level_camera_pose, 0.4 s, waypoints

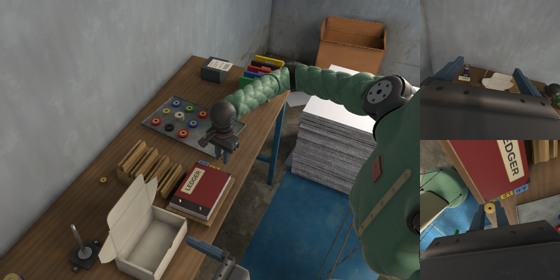R 36 976 925, 1 100 1, -79 0 61, 23. L -68 609 309, -85 7 53, 52 -12 85, 110. Base. Camera 1116, -1 69 72, 100 1 0
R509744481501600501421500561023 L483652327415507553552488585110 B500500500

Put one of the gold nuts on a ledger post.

R492749448501600500403501523000
